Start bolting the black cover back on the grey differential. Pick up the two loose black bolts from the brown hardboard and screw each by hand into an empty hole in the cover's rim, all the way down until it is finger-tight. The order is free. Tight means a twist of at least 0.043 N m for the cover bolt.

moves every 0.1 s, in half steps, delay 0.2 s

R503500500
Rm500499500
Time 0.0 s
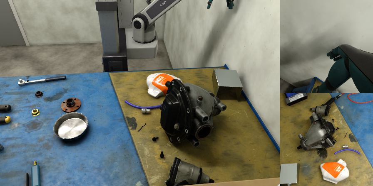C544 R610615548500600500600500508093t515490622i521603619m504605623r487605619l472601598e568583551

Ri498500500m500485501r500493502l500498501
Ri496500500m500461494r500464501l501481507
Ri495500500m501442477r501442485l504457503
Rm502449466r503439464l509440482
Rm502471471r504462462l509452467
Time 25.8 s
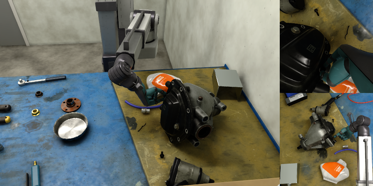C544 R525663416594520529486597478001t515533621i516562622m506536585r492531577l482532569e486629436

Rt501504499i500499500m500498496r500499496l501500496
Rt501502500i500501501m500499496r500499496l501500496
Rm500499496r500499496
Rt500507499i500497499m500499496r500499496
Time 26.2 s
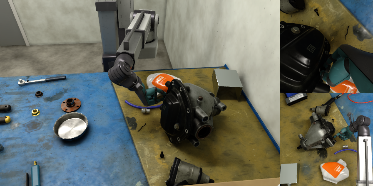C544 R525663416594520529486597478000t515534621i516560622m506533580r492530572l483531563e486629436

Rm500500497r500500497
Rm500500499l500500501
Rt501507498i501496499
Rt502508498i501495499m500500499r500500497l501500500
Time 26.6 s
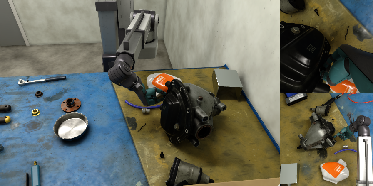C544 R525663416594520529486597478000t515534621i516560622m507533576r492529569l483531561e486629436

Rt502510498i501494499m500500497l501500499
Rt502511497i501492498m500500496r500500496l501500498
Rt501512496i501491498m500500496l500500498
Rr500500496l500500498
hold
Rt502512496
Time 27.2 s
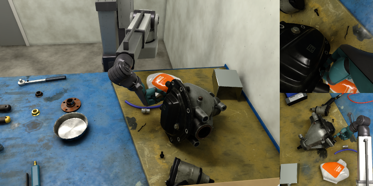C544 R525663416594520529486597478000t515535622i516559622m507533571r492529566l483531558e486629436

hold
hold
Rt501506498i501494499m500500502r500500502l500500502
Rt499496500i500504501m500501503r500500503l500500503
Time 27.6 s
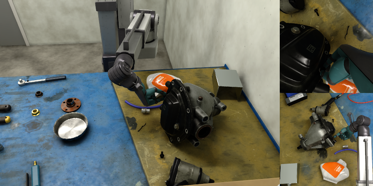C544 R525663416594520529486597478000t515535622i516559622m507533571r492529564l483531557e486629436

Rt498496500i501504501m500501504r500501504l500500504
Rt495498500i505503501m500501504r500501504
Rt491502500i509499500m500501504r500501503l500500503
Rt489505500i510495499r500500503
Rt493506500i506494499m500501503l500501502
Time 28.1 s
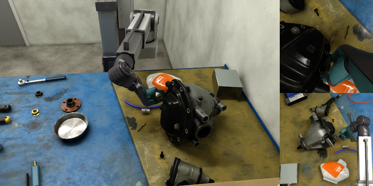C544 R525663416594520529486597478002t511531622i520562623m507534575r493529569l483531561e486629436

Rt500508499i500493498r500500502
Rt508511498i496490497l500501502
Rt511513497i494488496m500500502r499501502
Rt511508499i496491497
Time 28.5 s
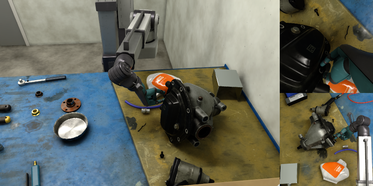C544 R525663416594520529486597478000t504538622i526555621m507535578r493529572l482532563e486629436

Rt511508498i496492497
hold
Rt510510497i496491497
Rt510511495i496490496
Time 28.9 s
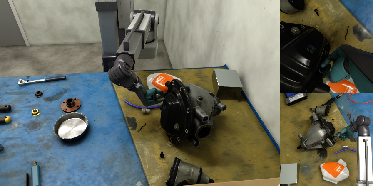C544 R525663416594520529486597478000t508538623i524556621m507535579r492530574l482532564e486629436

Ri496489496l500500501
Rt509512494
Rm500500501r500500501
hold
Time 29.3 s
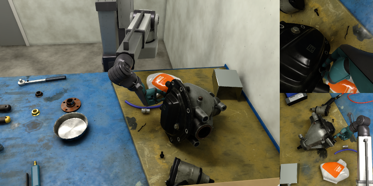C544 R525663416594520529486597478000t512536622i519558622m507535580r492530574l482532565e486629436

R503498500t502499500i498502500
Rt502496500i498505501
Rt501495500
Rt498497500i503503501
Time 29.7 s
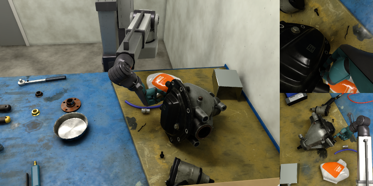C544 R525663416594520529486597478000t514534622i517559622m507535581r492530574l482532565e486629436

Rt492501500i508499501
Rt489505500i511496500
Rt489506500i509494499
Rt496507499i503493498
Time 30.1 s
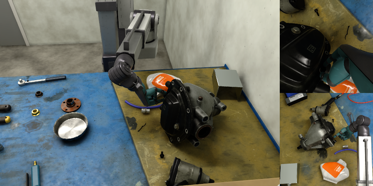C544 R525663416594520529486597478002t510531622i522562623m507535581r492530574l482532565e486629435

Rt505510498i497490497
Rt510513497i494488496
Rt512509499i495491497
hold
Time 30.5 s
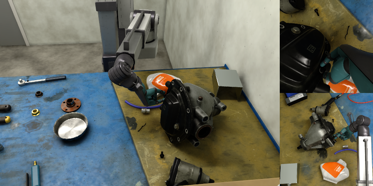C544 R525663416594520529486597478000t505538622i526554621m507536581r492530574l482532565e486629435

Rt510509497i497492497
Rt509510496i496491497
Rt509511496
Rt509511495i496490496
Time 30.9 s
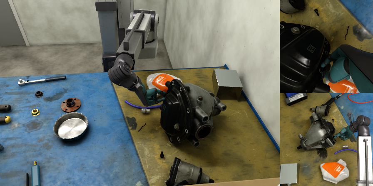C544 R525663416594520529486597478000t509537623i524555621m507536581r492530574l482532565e486629436

Rt509512495
Rt509513494i498489496
hold
Rt503500499i499501500
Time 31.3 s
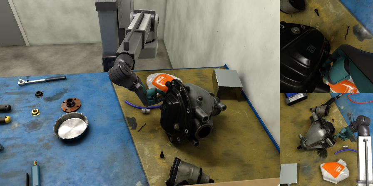C544 R525663416594520529486597478000t512535622i518557621m507535581r492530574l482532565e486629436

Rt501497500i499504501
Rt501496500i499505501
Rt499497500i501504501
Rt494499500i506501501
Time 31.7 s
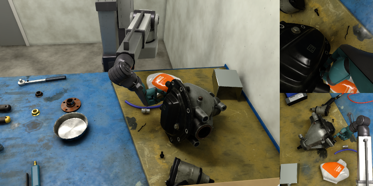C544 R525663416594520529486597478000t515533622i516560622m507535581r492530574l482532565e486629436

Rt489503500i510497500
Rt488506500i510494499
Rt494507500i506493499
Rt502509499i500492498
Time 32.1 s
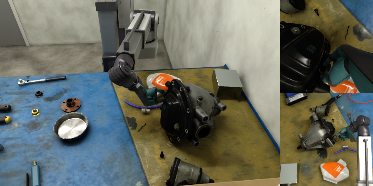C544 R525663416594520529486597478001t507532622i524561623m507535581r492530574l482532565e486629436

Rt509512498i495489497
Rt511513497i494488496
Rt511508498i496493497
hold
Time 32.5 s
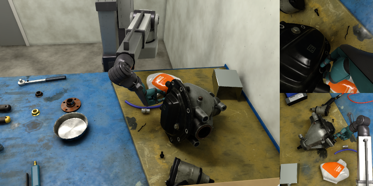C544 R525663416594520529486597478000t506538622i525553621m507536581r492530574l482532565e486629435

Rt510509497i496493497
Rt510510496
Rt510511496i496491497
Rt509512495
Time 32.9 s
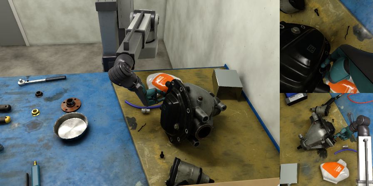C544 R525663416594520529486597478000t509537623i523555621m507536581r492530575l482532565e486629435

Rt509513494i498489496
hold
hold
Rt502499500i498503501
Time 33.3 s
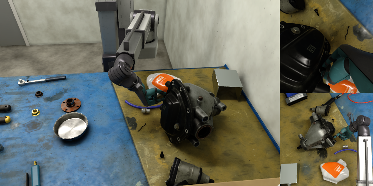C544 R525663416594520529486597478000t513535622i518557621m507535581r492530575l482532565e486629436

Rt502496500i498506501
Rt501496500
Rt496498500i503503501
Rt491501500i509498500
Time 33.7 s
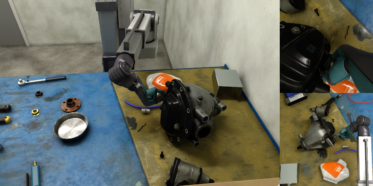C544 R525663416594520529486597478001t515532622i516561622m507535581r492530575l482532565e486629436

R503498503t488505500i511495500
Rt491507500i508494499
Rt498508499i502493498
Rt506510498i496490497
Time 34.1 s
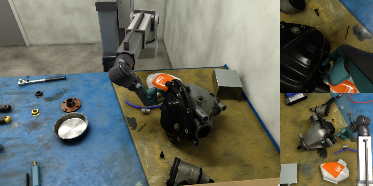C544 R525663416594520529486597478000t505534622i526560622m507535581r492530575l482532565e486629436

Rt511513497i494488496
Rt511509498i495492497
hold
Rt510509497
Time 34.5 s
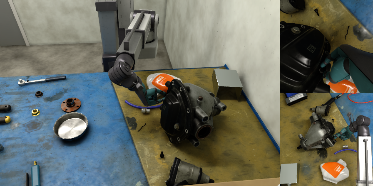C544 R525663416594520529486597478000t506538622i524554621m507536581r492530575l482532565e486629436

Ri497491497
Rt510511496
Rt510511495i497490496
Rt509512495i497489496
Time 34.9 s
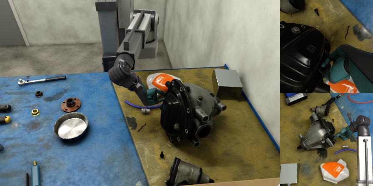C544 R525663416594520529486597478000t509537622i522556621m507535581r492530575l482532565e486629436

hold
Rt508514495
Rt503499499i499501500
Rt502496500i499504501
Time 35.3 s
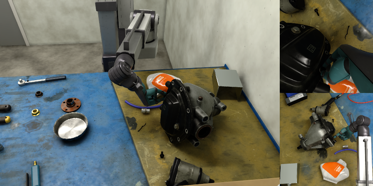C544 R525663416594520529486597478000t513535622i517558621m507535581r492530575l482532565e486629436

Rt501495500i498505501
Rt498497500i501503501
Rt492500500i506500501
Rt489504500i511496500
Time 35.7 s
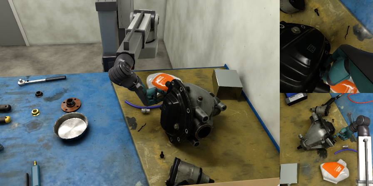C544 R525663416594520529486597478003t515531622i516562622m507535581r492530575l482532565e486629436

Rt489506499i510494499
Rt495507499i505494498
Rt503509499i498491498
Rt509512498i494489496
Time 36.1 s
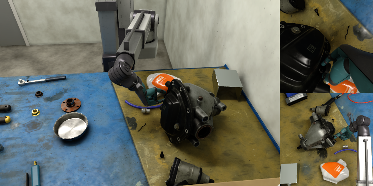C544 R525663416594520529486597478000t503535622i527558622m507535581r492530575l482532565e486629436

Rt510513497i494489496
Rt510508498i496493497
Rt510508498i497493498
Rt511509497
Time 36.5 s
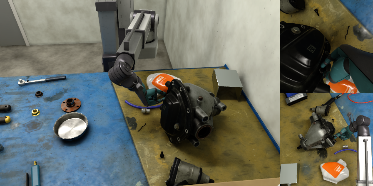C544 R525663416594520529486597478000t506538622i523554621m507536581r492530575l482532565e486629435

Rt510510496i497491497
Rt509511495
Rt509512495i497489496
hold
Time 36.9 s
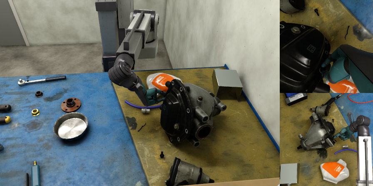C544 R525663416594520529486597478000t510536622i521556621m507535581r492530575l482532565e486629436

Rt509514495
hold
Rt502498499i498503500
Rt501495499i498506501
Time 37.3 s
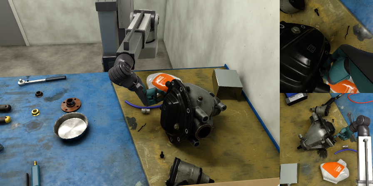C544 R525663416594520529486597478000t514535623i517558621m507535581r492530575l482532565e486629436

Rt500496499i500505501
Rt495498500i505502501
Rt490502500i509497500
Rt488506500i510494499
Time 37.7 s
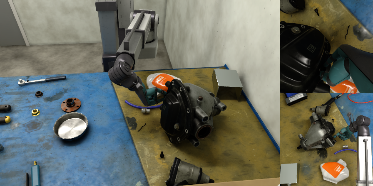C544 R525663416594520529486597478003t515531622i516563622m507535581r492530575l482532565e486629436

Rt492507500i507494499
Rt500508499i501493498
Rt508511499i496490497
Rt511513497i494488495
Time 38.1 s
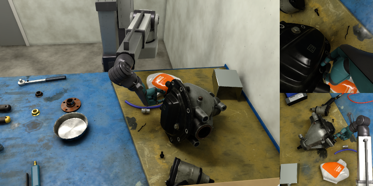C544 R525663416594520529486597478000t503536622i527557622m507535581r492530575l482532565e486629436

Rt511508498i496492497
hold
Rt510509497i497492497
Ri496491497
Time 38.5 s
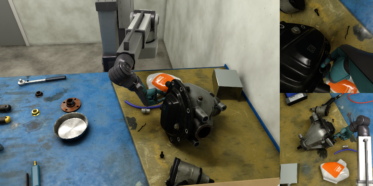C544 R525663416594520529486597478000t507538622i524554621m507536581r492530575l482532565e486629436

Rt510510496
Rt510511495i496490496
Ri497489496
Rt509513495
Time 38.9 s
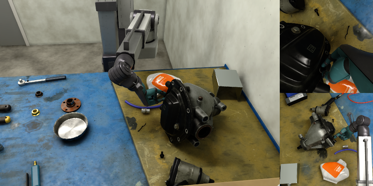C544 R525663416594520529486597478000t510536622i522556621m507535581r492530575l482532565e486629436

hold
Rt502499499i498502500
Rt502496500i498505501
Rt501496500
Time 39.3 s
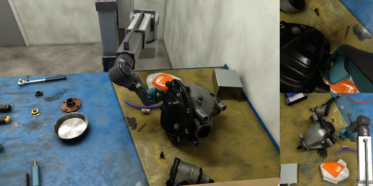C544 R525663416594520529486597478000t514535622i517558622m507535581r492530575l482532565e486629436

Rt497497500i502503501
Rt492500500i508499501
Rt489504500i511496500
Rt490506500i510494499
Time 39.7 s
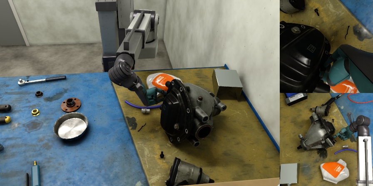C544 R525663416594520529486597478003t513531622i517563622m507535581r492530575l482532565e486629436

Rt496508499i503493498
Rt504510498i497490497
Rt510513497i494488496
Rt512509498i495492497
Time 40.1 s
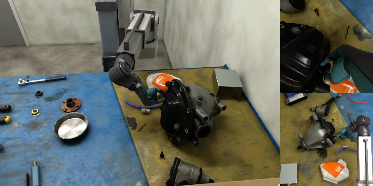C544 R525663416594520529486597478000t503536622i527555621m507535581r492530575l482532565e486629436

R503498503
hold
Rt510509497i497492497
Rt509510496i496491497
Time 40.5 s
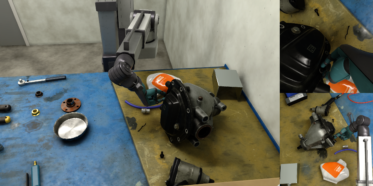C544 R525663416594520529486597478000t508538622i524555621m507536581r492530575l482532565e486629436

Rt510511496
Rt509512495i497489496
Rt509513495
hold
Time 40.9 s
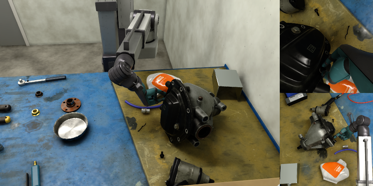C544 R525663416594520529486597478000t511536622i520557621m507535581r492530575l482532565e486629436

Rt503500499i498501500
Rt502497499i498504500
Rt502495500i499505501
Rt499497500i501504501
